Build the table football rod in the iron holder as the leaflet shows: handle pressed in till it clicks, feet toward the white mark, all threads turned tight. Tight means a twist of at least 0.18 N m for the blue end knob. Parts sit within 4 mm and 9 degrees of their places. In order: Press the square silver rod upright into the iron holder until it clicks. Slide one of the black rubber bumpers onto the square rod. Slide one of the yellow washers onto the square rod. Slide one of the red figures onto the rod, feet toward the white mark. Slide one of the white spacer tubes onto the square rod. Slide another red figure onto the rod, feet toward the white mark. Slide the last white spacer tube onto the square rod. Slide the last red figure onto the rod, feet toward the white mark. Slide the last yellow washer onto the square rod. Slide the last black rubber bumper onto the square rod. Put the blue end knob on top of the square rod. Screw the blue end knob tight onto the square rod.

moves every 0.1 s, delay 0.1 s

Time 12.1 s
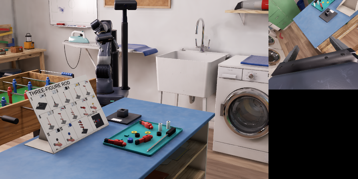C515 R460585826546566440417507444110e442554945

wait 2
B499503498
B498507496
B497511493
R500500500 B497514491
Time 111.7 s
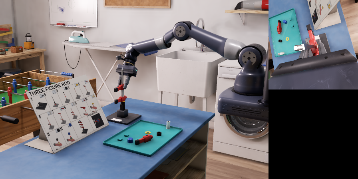C515 R483620707473584452414501550031e565539693

hold
R505493505
R509486511
R515479516499500500500
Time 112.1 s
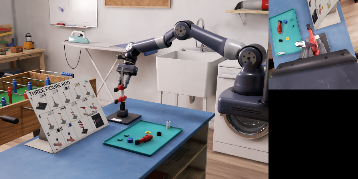C515 R484619708473584452414501551031e566539693

R520478515497501501500
R529489502494503503500
R536504486491505504503
R538516474490506504500
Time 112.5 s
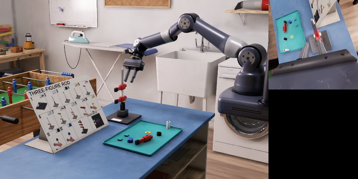C515 R494613711469579448415502553031e572530696

R536523470492508504500
R535526468495509503500
R536526468497510502500
R536527468500510500500
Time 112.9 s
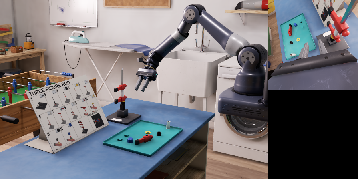C515 R509623698458572445423503563034e578519695

R537528468502509498500
R537527469504507496500
R537527470506506495500
R536527471508504493500
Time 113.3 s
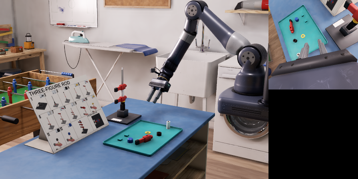C515 R525635684453575454432503573034e579514692

R535526472509501492500
R531523475508499492500
R526519480507498493500
R520514485506498495500
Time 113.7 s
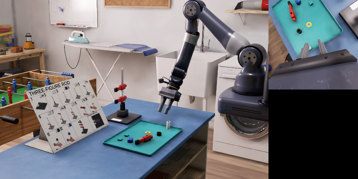C515 R539646673461585464433501574034e576513686

R515510489505498496500
R509506493503499497500
R506503496501499498500
R504501498
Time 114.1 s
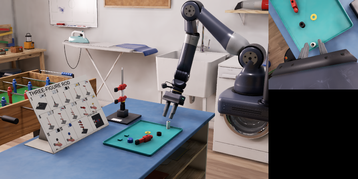C515 R544650669467589469431500573034e573514682

hold
hold
hold
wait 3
R500505498501500500500
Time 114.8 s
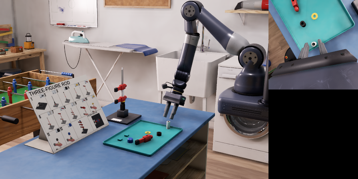C515 R545650668467589468431501572034e573514682

R499512496
R499516496500501501500
R500517498
R501515499
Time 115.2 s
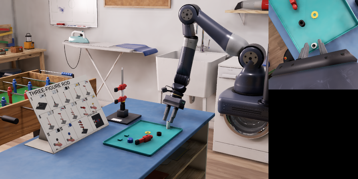C515 R544656667467589469432500573034e570518682

R501511500
R501507500
R501505500
hold
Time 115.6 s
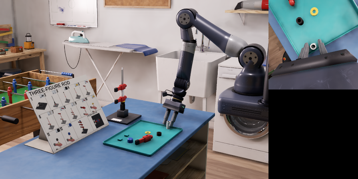C515 R544660667466589469432499573034e567523683

hold
hold
R500499500500500500476
hold
hold
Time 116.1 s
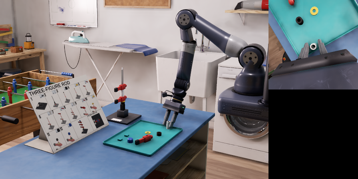C515 R544661667467589469432500573030e567524683

hold
hold
hold
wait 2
R501491500
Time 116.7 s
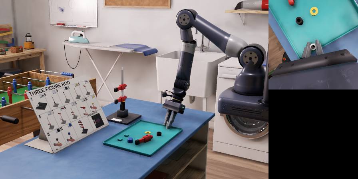C515 R544661667467589469432500573018e567524683

R501481501
R498470502499501500500
R494462505498503501500
R488457509497505502500
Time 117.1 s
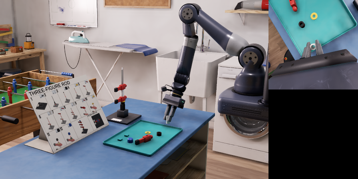C515 R543651668466589469433500574018e570517682

R482457513497507503500
R476456517496508503500
R473456520495508503500
R472457521496508503500
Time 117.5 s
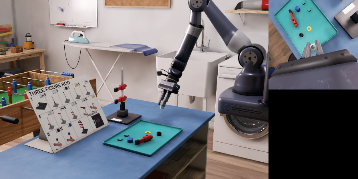C515 R534632674459586468441502581018e581503679

R471458522497508502500
R470458523497507501500
R469460523498507500500
R468463525499508499500
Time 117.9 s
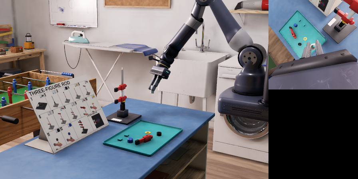C515 R521614684454583469450505586018e588496677

R467465526500508498500
R466467528501509497500
R465469528502509497500
R465471527503510497500
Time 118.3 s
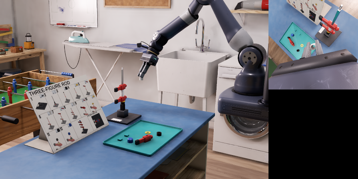C515 R506600695454586476461506592018e589495677

R468474526504511497500
R473479523504510498500
R477482520503508499500
R483487515502507499500
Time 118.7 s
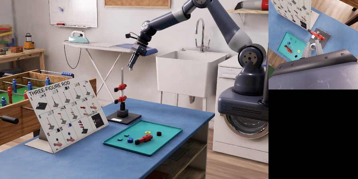C515 R493590706455589487475502597018e585498677

R488490510502505500500
R492493507502504500500
R496496504
hold
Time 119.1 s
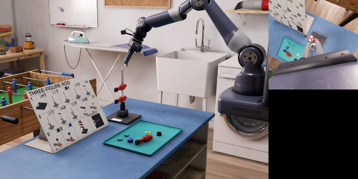C515 R487586711456589492482500598018e582501678

R501498500
hold
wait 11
R496499497
R491501494
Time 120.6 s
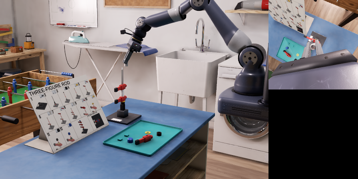C515 R487586711456589492482500598018e582501678

R489503493
R490504495
R495506497
R499507499500500500500
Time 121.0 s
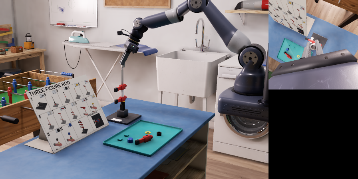C515 R482588709456589492482500598018e579504677

R502507500
R501507500
R501505500
R501504500
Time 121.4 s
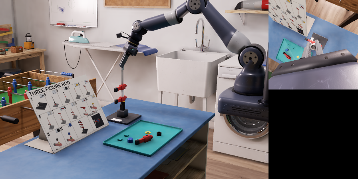C515 R482591708456589492482500598018e578506678

hold
hold
hold
R502503500
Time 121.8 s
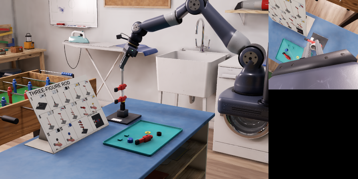C515 R482592708456589492482500598018e577506678

R501510500
R501518500
R501525500
R502526500
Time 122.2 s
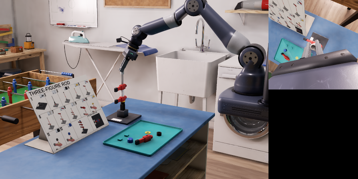C515 R482598708456589492482500598018e576508678

R502526500
R501522500
R501517500
R501511500
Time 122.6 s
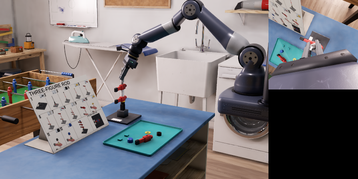C515 R482609708456589492482500598018e573512680

R501507500
R501504500
hold
hold
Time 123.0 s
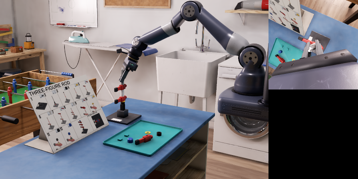C515 R482612709456589492482500598018e572514681

R501499500
hold
hold
hold
R501499500500500500514
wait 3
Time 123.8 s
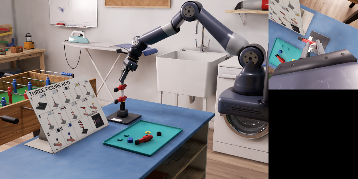C515 R482612709456590492482500598028e572514681

hold
hold
R507494500
R514489501
R521482502499500500500
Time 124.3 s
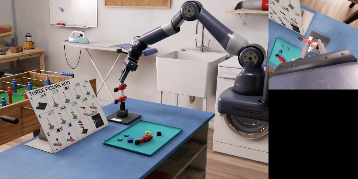C515 R483611709456590492482500598032e573513680

R526480499499499499500
R528487486498496500500
R526500471496493501500
R520513461495492501500
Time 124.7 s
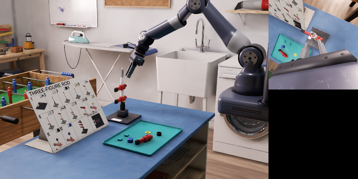C515 R493604707456589490480501598032e580504679

R513522457496492501500
R512526455496491501500
R512526455497491501500
R512527455498492501500
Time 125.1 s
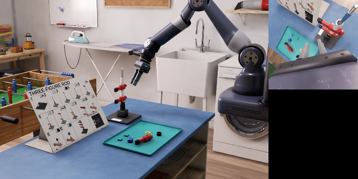C515 R499613688457588479468507594032e580502675

R512526456498492501500
R512526456499492500500
R512526456499492500500
R512527455500491500500
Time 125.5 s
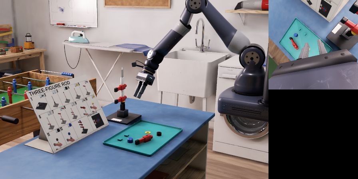C515 R504625669459587472456509590032e575505669

R512526456501491500500
R512527456502490500500
R512526458503490501500
R512525459503491501500
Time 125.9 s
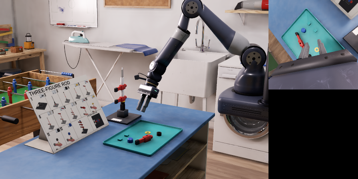C515 R509637649463587467444507583032e568510661

R511522462503491500500
R509518469503492500500
R508515475503493501500
R506511481502495501500
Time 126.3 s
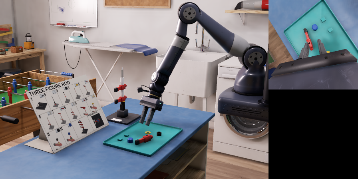C515 R513647633467589467434503575032e563516650

R505508487501497500500
R503505492501498500500
R502503495
R502501497500499500500
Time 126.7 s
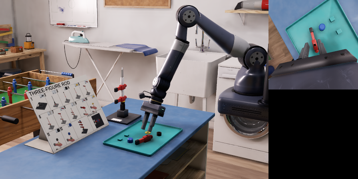C515 R515651626469589468429501571032e561519646

hold
hold
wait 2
R500499501
hold
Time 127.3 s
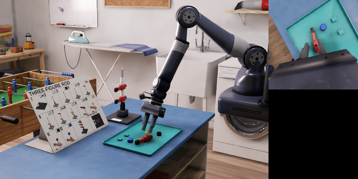C515 R515652626469589468429501570032e561519645

hold
R501499501
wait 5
R501505500500500501500
R500512501500501501500
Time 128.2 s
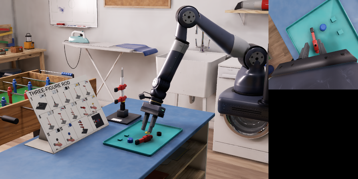C515 R515652626469589468429501570032e561519645

R500517501
R500517501500501501500
R500515501500501501500
R500511501500501501500
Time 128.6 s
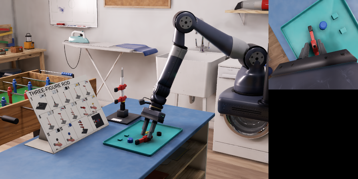C515 R514659626468589468430500571032e557525645

R501508501
R501504500500501500500
R501501500
R501500500
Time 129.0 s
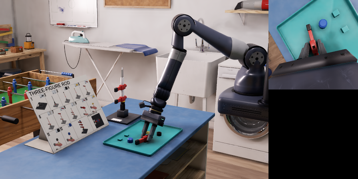C515 R514662626467589469431500572032e556528645

hold
hold
R501499501500500500478
hold
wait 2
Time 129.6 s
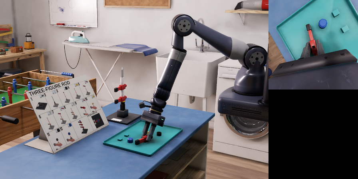C515 R514663626467589469431500572019e556529645

hold
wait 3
R501491500
R501481501
R500471504498500500500
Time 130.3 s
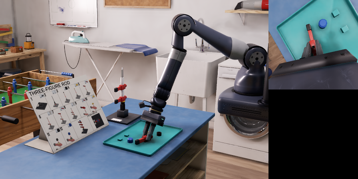C515 R514661626467589469431500572018e556527645

R498464509497500501500
R495462518495500501500
R492462527494501501500
R490465534493500502500
